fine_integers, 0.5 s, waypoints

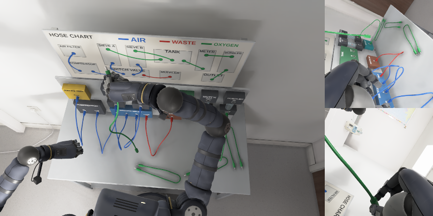R 484 -28 797, 92 34 -19, -34 94 -1, 1, tips 16 36 124, 16 59 126, 7 45 62, -10 44 55, -22 42 51. L 406 225 369, 42 -8 -90, 18 98 0, 18, tips 15 -23 125, 15 -71 125, 6 -43 74, -10 -41 66, -21 -39 60. Base. Camera 54 -120 1442, 41 -7 -91, -18 -98 -1
48412,-2777,79717,-3151,17438,2496,100,1635,3605,12427,1558,5881,12621,658,4529,6247,-975,4366,5547,-2192,4197,5059,40603,22550,36949,2373,26921,-552,1842,1482,-2339,12464,1504,-7050,12523,649,-4310,7394,-986,-4051,6564,-2113,-3883,5975,0,0,0

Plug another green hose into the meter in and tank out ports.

48331,-2728,79815,-3156,17431,2501,46,1835,5005,11927,1838,4388,12088,655,4503,6318,-984,4387,5513,-2158,4198,5062,40586,22587,36942,2370,26921,-555,1827,1494,-2335,12461,1493,-7060,12520,644,-4319,7360,-989,-4058,6563,-2087,-3875,5978,13,-1,-3
